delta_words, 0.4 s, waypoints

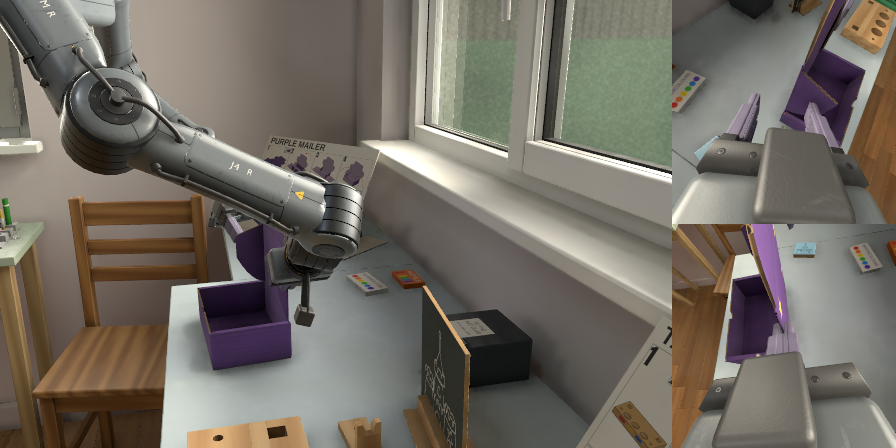R -85 381 946, -27 58 77, 94 0 33, 3. L -158 380 1164, 52 57 -63, -77 1 -63, 65. Base. Camera 525, 0 29 96, 100 1 0

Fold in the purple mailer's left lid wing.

R away 1 cw 1 close 3 L right 17 down 1 near 29 cw 17 close 40 B500500500
